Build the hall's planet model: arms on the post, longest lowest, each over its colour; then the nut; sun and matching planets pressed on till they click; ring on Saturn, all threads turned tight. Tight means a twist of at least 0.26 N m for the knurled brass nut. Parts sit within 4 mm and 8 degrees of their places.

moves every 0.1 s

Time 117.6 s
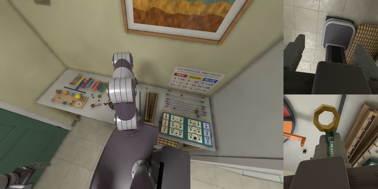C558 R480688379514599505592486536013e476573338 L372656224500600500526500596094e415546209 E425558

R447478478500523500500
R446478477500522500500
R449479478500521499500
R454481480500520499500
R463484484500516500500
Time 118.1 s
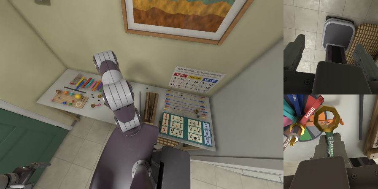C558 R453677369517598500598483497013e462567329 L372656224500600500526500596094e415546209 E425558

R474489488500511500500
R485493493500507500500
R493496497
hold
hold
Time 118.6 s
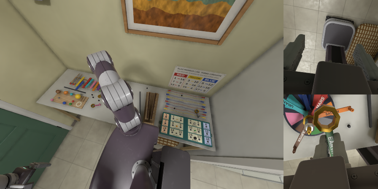C558 R446675366517598498597482486013e458566327 L372656224500600500526500596094e415546209 E425558

hold
hold
R494500494
R486502489
R478504484
R475507481
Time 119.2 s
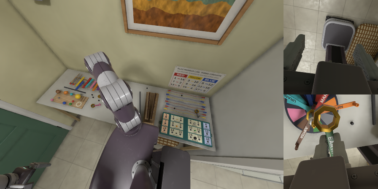C558 R440676362518598498597482486013e454567326 L372656224500600500526500596094e415546209 E425558

R481514485501500501500
R489521491
R496523496
R500522498
R501518500
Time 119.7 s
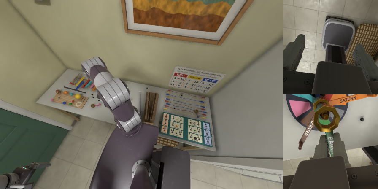C558 R434687358517598498597483486013e449574327 L372656224500600500526500596094e416546209 E425558

R501514499
R501512499
R501514499
R501518498
R501521498
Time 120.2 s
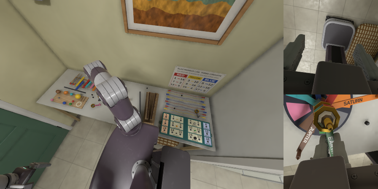C558 R434696358517599499597483486013e447581330 L372656224500600500526500596094e415546209 E425558

R501517498
R501510498
R501504498
hold
hold
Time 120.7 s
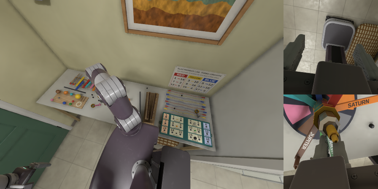C558 R434702358517599499598483486013e446585331 L372656224500600500526500596094e416546209 E425558

R501498498500500500512
hold
hold
hold
R500498500
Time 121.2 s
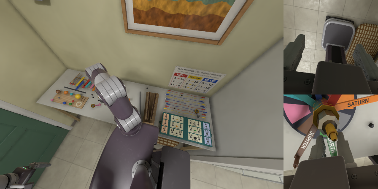C558 R434701358517599499598483486025e446585331 L372656224500600500526500596094e415546209 E425558

R500490500
R501479499
R500466498
R498460498500501500504
R490467498500506500500
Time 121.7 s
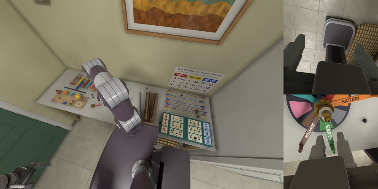C558 R434689358516599499598484485025e448575328 L372656224500600500526500596094e415546209 E425558

R479480497501512501510
R465497497503518502500
R455511496503524503508
R447518495503528504500
R442520495504530505507
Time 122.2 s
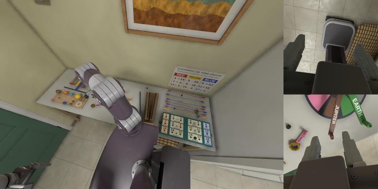C558 R411690357512599499583489446050e439580326 L372656224500600500526500596094e416546209 E425558

R441520494504532505500
R441520494503532505508
R441520494503532505500
R442520494503531505506
R447519495502529505500e474537497
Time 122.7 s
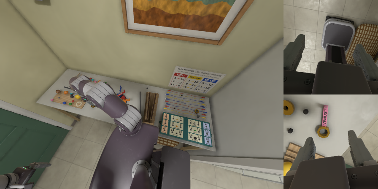C558 R379701355505600499540497408064e424599325 L373656224500600500526500596094e416546209 E425558

R454516496501525505500e478533499 Le500500500
R467512497501518504500e484526498 Le498500500
R479507497501512503500e490517498 Le498500502
R490503498
hold
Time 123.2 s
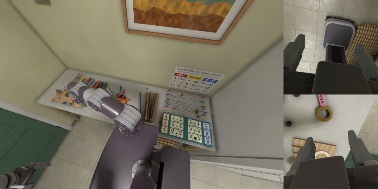C558 R366705354501600500516500401064e416611324 L373656224500600500526500596094e416546209 E425558

hold
R501499500500500501500
hold
R502500500500500501495
R506505501
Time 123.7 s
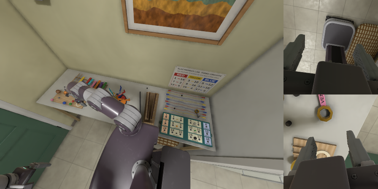C558 R366706354500600500516500401059e416611324 L373656224500600500526500596094e416546209 E425558

R512511503500501500483
R521520506
R527527508501501500485
R529531508
R527531507
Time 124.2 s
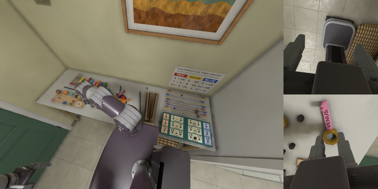C558 R378719358500600500515500401027e420615328 L373656224500600500526500596094e416546209 E425558

R518528504
R507523502
R502517500
R501512499
R501505499
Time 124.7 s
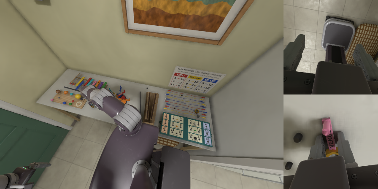C558 R381730359500600500515500401027e422625329 L373656224500600500526500596094e416546209 E425558

hold
hold
hold
R500499499500501500473
hold
R501499499500500500500
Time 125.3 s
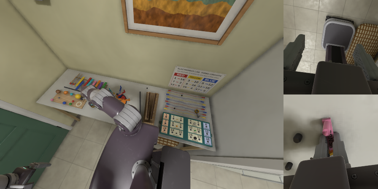C558 R381730359500600500514500401013e422625329 L373656224500600500526500596094e416546209 E425558

hold
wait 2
R501497499
R501488499
R500476500
R502464500500498500500
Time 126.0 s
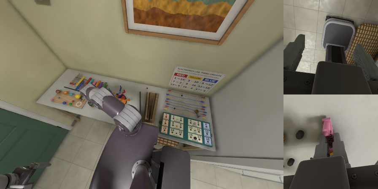C558 R381726359500600500514500401012e422620329 L373656224500600500526500596094e416546209 E425558

R505455500500494500500
R510446503500486500500
R517442506500478499500
R522439508499471499500
R525440509499466499500
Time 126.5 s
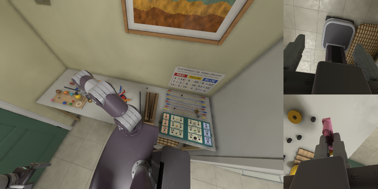C558 R388698361499600500544501410012e426592330 L373656224500600500526500596094e416546209 E425558

R529445511500461499500
R532454512500456499500
R534466512500453499500
R534477513500453499500
R531487512500457499500
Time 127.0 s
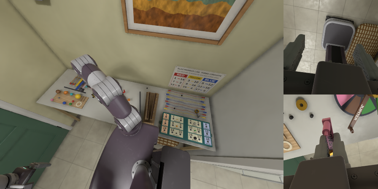C558 R404677368500600500595500470012e439572331 L372656224500600500526500596094e415546209 E425558

R529494511500462500500
R526497510500465500500
R525498509500466499500
R528498510501462499500
R532498511501457500500
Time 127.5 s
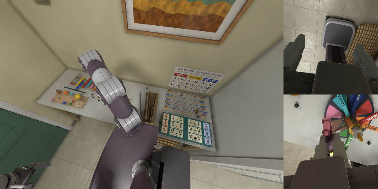C558 R418676373500600500592500538012e447569334 L372656224500600500526500596094e416546209 E425558

R534498512500454500500
R534497512500453499500
R533497511500455499500
R530497511500459499500
R523497508500468499500
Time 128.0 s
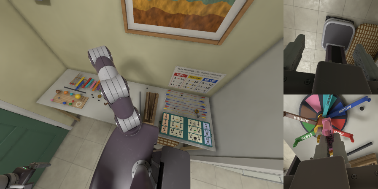C558 R434676379500600500541500591012e456567338 L372656224500600500526500596094e415546209 E425558

R516497505500479500500
R508498501501489500500
hold
hold
hold
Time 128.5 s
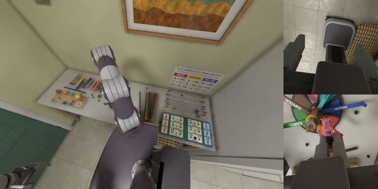C558 R440675381500600500514500599012e458567338 L372656224500600500526500596094e415546209 E425558

R494500494
R487501488
R478503480
R472505475
R476510478
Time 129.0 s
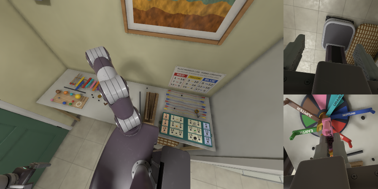C558 R432677375501600501515499599012e452567335 L372656224500600500526500596094e415546209 E425558

R484515485
R493521493499500501500
R499524497
R501520499
R501512499
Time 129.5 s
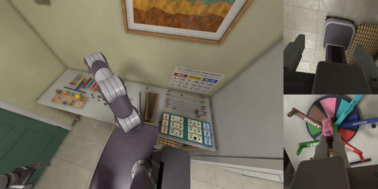C558 R426688370500600499514501599012e448574337 L372656224500600500526500596094e415546209 E425558

R501508499
R501507498
R501507499
R501508499
R501508499
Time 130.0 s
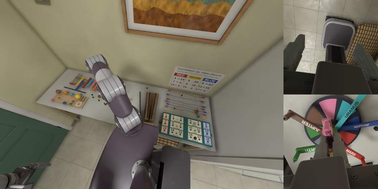C558 R426694370500600499514501599012e447578339 L372656224500600500526500596094e415546209 E425558

R501508499
R501508499
R501507499
hold
hold
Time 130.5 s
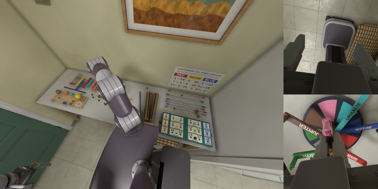C558 R426698370500600500515500599012e446582340 L372656224500600500526500596094e415546209 E425558

hold
R501499499500500500513
hold
hold
hold
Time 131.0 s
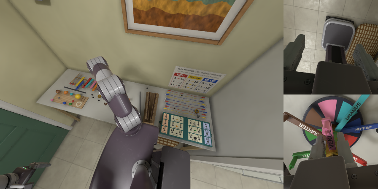C558 R426698370500600499515501599025e446582340 L372656224500600500526500596094e415546209 E425558

R500494499
R500485499
R501472498
R502460498
R508461499500502500507
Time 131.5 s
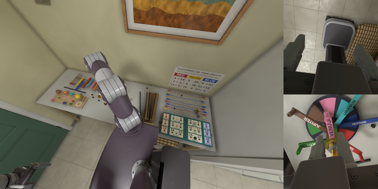C558 R427685370500600500515500599025e448573337 L372656224500600500526500596094e415546209 E425558

R518471500500505500500
R531485500500510500518
R544499501500514500500
R554507501500516499512
R560511501499518499500
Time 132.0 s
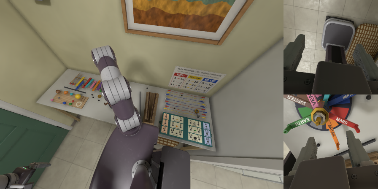C558 R448682371500600500537500593058e460566336 L372656224500600500526500596094e415546209 E425558

R562511501500519499506
R563512501500519499500
R563512500500519499500
R563511500500519499500
R563511500501519499500
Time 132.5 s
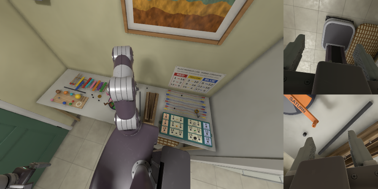C558 R480689371499600500567501574064e479568341 L372656224500600500526500596094e415546209 E425558

R563512500501519499500
R563512501500519499503
R563512501500520499500
R563512500500520499500
R563511500500519499500
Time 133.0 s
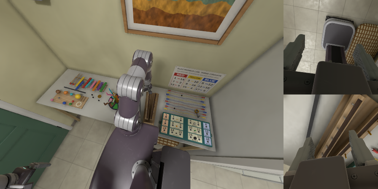C558 R513695372499600499589501546067e501575343 L372656224500600500526500596094e415546209 E425558

R563511500500519499500
R562512500501519499500
R562512501501519499500
R563512501500519499500
R560511500500519499500
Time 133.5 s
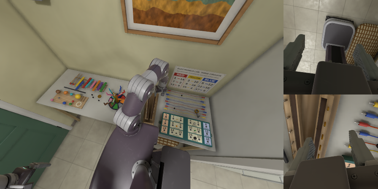C558 R546702372499600500599502513067e521586341 L372655224500600500526500596094e414546209 E425558

R554510500500517499500
R544508500500514498500
R531506500500510498500
R519503500501506499500
hold
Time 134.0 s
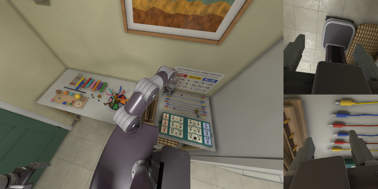C558 R563705372499600500600501493067e532596339 L372655224500600500526500596094e414546209 E425558

hold
hold
hold
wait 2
R499500500
hold
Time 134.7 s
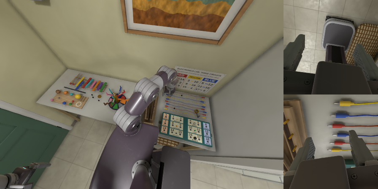C558 R563706372500600500600500493067e532596339 L372655224500600500526500596094e414546209 E425558

hold
hold
B498501500
B490502500
B480505500
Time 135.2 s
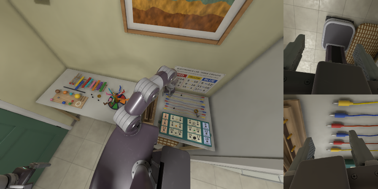C558 R564706372500600500600500493067e533596338 L373656224500600500526500596094e415546208 E425558

B470508501
R504499497 B460510501
B451512501
B445514501
B440515501
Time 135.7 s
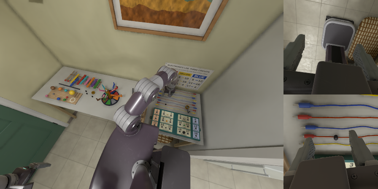C558 R563706372500600500600500493067e532596338 L372655224500600500526500597094e415546208 E425558

B436516501
B435517501
B435517501
B437516501
B440515501
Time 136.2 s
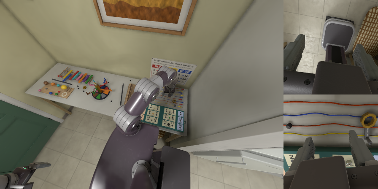C558 R563706373500600500600500493067e529596341 L372655224500600500526500597094e411546211 E425558

R499499500 B445514501
B452512501
B460510501
B469508501
B479505500
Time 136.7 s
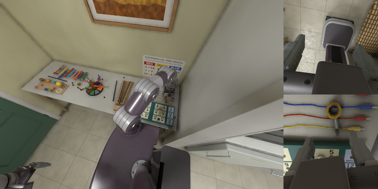C558 R562706373499600501600501493067e530596340 L371655225500600500526500597094e412546210 E425558

B490502500
hold
hold
hold
hold
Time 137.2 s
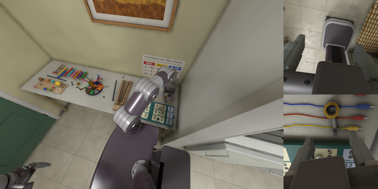C558 R563706372500600500600500493067e533596338 L372656224500600500526500596094e415546208 E425558

R501499498500500500500
hold
hold
hold
R500508499500500500462
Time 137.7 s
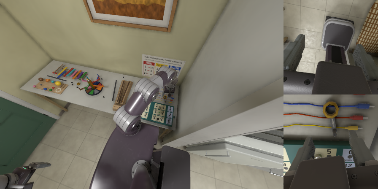C558 R563706373500600500600500493067e532597339 L372655224500600500526500596094e415546209 E425558

R501516498500500500460
R502517497500500500471
R502515498
R502522498
R501530498
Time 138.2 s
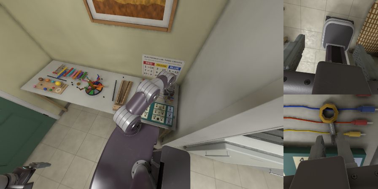C558 R564718372499600500600501493026e533606340 L372655224500600500526500596094e414546209 E425558

R501532499
R500529499
R500522499
R499515498
R499506499
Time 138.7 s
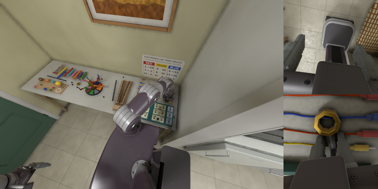C558 R564730371499600500600501493026e534620339 L372655224500600500526500596094e414546209 E425558

R499501499
hold
hold
R500499500500500500474
hold
hold
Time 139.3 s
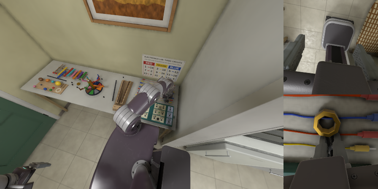C558 R564730372500600500600500493013e534620340 L372655224500600500526500596094e414546209 E425558

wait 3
R500497499
R500490499
R500480500
R498469499
R495460499500497500500
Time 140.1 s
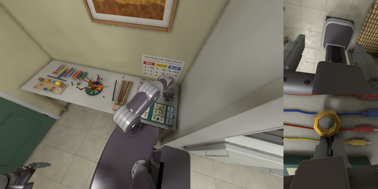C558 R564723371500600500600500493012e534612339 L372655224500600500526500596094e414546209 E425558

R487454500500491500500
R478453500500485500500
R471452499499480500500
R467450499499477500500
R465449499499475500500
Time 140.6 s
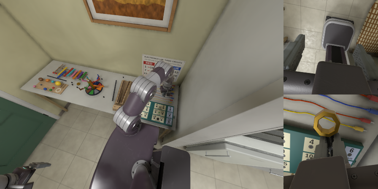C558 R552698372501600500597499522012e525586339 L372655224500600500526500596094e414546209 E425558

R465451499499475501500
R468456499500478501500
R473462500500481501500
R480472500499486501500
R487481499499491500500
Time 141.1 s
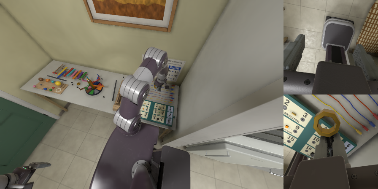C558 R538677372501600500583499556012e514567335 L372656224500600500526500596094e415546209 E425558

R494490499500495500500
R498496499
hold
hold
hold
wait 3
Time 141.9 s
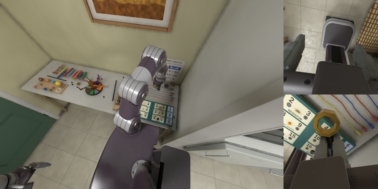C558 R536675372501600500580499560012e512565334 L372655224500600500526500596094e415546209 E425558

B502500500
B506500500
R500498498 B512500500
B519500500
R497499500 B526500500
